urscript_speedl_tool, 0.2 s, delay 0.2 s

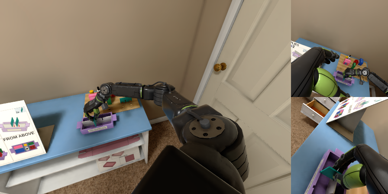R -306 569 430, -8 100 -5, -97 -9 -24, 0, tips 15 39 124, 24 53 125, 7 53 125, -11 42 56, -22 42 51. L -373 41 120, 59 62 52, 72 -11 -69, 96, tips 15 12 123, 21 -106 124, 4 -106 125, -13 -107 122, -28 -104 102. Base. Head -50 43. Camera 1417, 0 68 74, 100 0 0

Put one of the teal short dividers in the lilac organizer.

speedl(in_tool([0.003, 0.001, 0.003, 0.00, -0.03, 0.00]), a=5) # right
rq_move(255) # right
set_thumb([0.000, 0.000, 0.000]) # right
set_index([0.000, 0.000, 0.000]) # right
set_middle([0.000, 0.000, 0.000]) # right
set_ring([0.000, 0.000, 0.000]) # right
set_little([0.000, 0.000, 0.000]) # right
speedl(in_tool([0.000, 0.000, 0.000, 0.00, 0.00, 0.00]), a=5) # left
rq_move(0) # left
set_thumb([0.000, 0.000, 0.000]) # left
set_index([0.000, 0.000, 0.000]) # left
set_middle([0.000, 0.000, 0.000]) # left
set_ring([0.000, 0.000, 0.000]) # left
set_little([0.000, 0.000, 0.000]) # left
set_base([0.000, 0.000, 0.00])
set_head([0.00, 0.00])
